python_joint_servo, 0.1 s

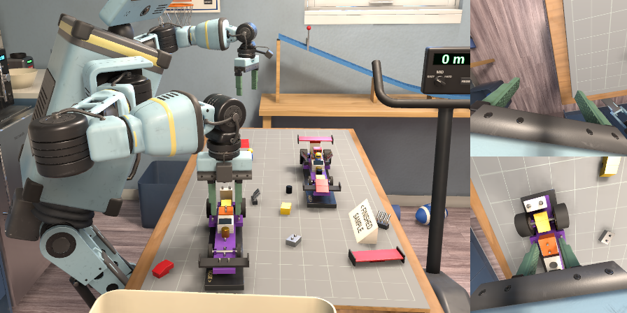R joints 114 128 -88 138 91 -92 -56, 180 -513 74, 0 -1 -100, 91 -41 1, 40. L joints 125 35 -96 71 -82 94 -17, 604 260 142, 0 0 -100, -80 -59 0, 110. Torso joints 437. Base. Camera -186 -1378 528, 39 86 -34, 91 -41 -1
right.servo_j([1.998, 2.240, -1.542, 2.405, 1.585, -1.612, -0.981])
right.gripper.move(0.040)
left.servo_j([2.173, 0.610, -1.669, 1.248, -1.423, 1.634, -0.299])
left.gripper.move(0.110)
torso.move(0.437)
base.move(0.000, 0.000, 0.000)

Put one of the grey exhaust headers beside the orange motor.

right.servo_j([1.998, 2.240, -1.533, 2.406, 1.591, -1.618, -0.980])
